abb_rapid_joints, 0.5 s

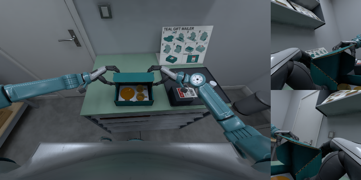R joints 21 35 -23 102 99 -42 -30, 470 -95 179, 5 76 -65, 68 45 58, 60, tips 15 10 124, 21 85 125, 4 85 125. L joints 67 59 -93 102 19 18 76, 468 115 179, 6 -75 -65, -69 45 -57, 52, tips 15 -16 124, 21 -83 125, 4 -83 125. Torso joints 379. Base. Head 0 56. Camera 116 0 583, 56 0 -83, 0 -100 0
T_ROB_R: MoveAbsJ [20.7,35.0,-23.3,102.3,99.0,-42.1,-29.5], vmax, fine, tool0;
T_ROB_R: g_MoveTo 60.1;
T_ROB_R: Set_thumb [15.0,9.9,124.5];
T_ROB_R: Set_index [21.2,85.0,125.4];
T_ROB_R: Set_middle [4.4,85.0,125.5];
T_ROB_L: MoveAbsJ [67.1,59.2,-93.4,102.5,19.0,18.5,76.3], vmax, fine, tool0;
T_ROB_L: g_MoveTo 51.8;
T_ROB_L: Set_thumb [14.8,-15.9,124.0];
T_ROB_L: Set_index [21.1,-82.7,125.4];
T_ROB_L: Set_middle [4.4,-82.6,124.8];
Set_torso [379.1];
Set_base [0.0,0.0,0.0];
Set_head [0.1,56.2];

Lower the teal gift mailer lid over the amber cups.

T_ROB_R: MoveAbsJ [8.3,26.9,-13.9,101.1,110.1,-46.8,-68.0], vmax, fine, tool0;
T_ROB_R: g_MoveTo 45.2;
T_ROB_R: Set_thumb [15.9,20.6,123.5];
T_ROB_R: Set_index [21.2,77.9,125.4];
T_ROB_R: Set_middle [4.3,81.2,124.5];
T_ROB_L: MoveAbsJ [44.8,58.6,-76.3,101.2,18.7,28.1,47.6], vmax, fine, tool0;
T_ROB_L: g_MoveTo 52.4;
T_ROB_L: Set_thumb [15.1,-14.5,124.9];
T_ROB_L: Set_index [21.0,-83.1,125.5];
T_ROB_L: Set_middle [4.4,-83.3,125.3];
Set_base [0.0,-0.1,0.0];
Set_head [0.2,56.0];
